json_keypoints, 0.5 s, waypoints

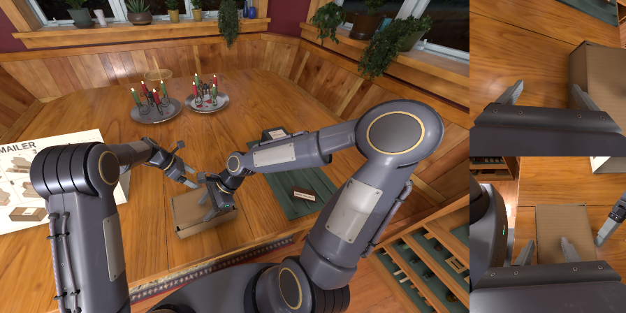R 345 -10 876, -1 58 -82, 100 8 4, 54. L 526 10 823, -13 -59 -80, -97 -8 21, 100. Base. Head -17 46. Camera 50 -24 1420, 66 -20 -72, -29 -96 0
{"right": {"points": [346.7, -79.1, 973.9, 308.3, -12.7, 874.5, 382.1, -6.8, 877.5]}, "left": {"points": [542.0, 79.8, 918.6, 468.1, 4.9, 835.4, 584.9, 14.3, 809.7]}, "base": [0.0, 0.0, 0.000], "head": [-0.298, 0.804]}

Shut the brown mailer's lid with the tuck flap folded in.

{"right": {"points": [346.1, -77.8, 955.5, 303.4, -12.1, 857.4, 377.1, -6.2, 857.1]}, "left": {"points": [541.7, 79.9, 918.3, 502.0, 7.7, 827.6, 550.4, 11.6, 816.9]}, "head": [-0.295, 0.804]}
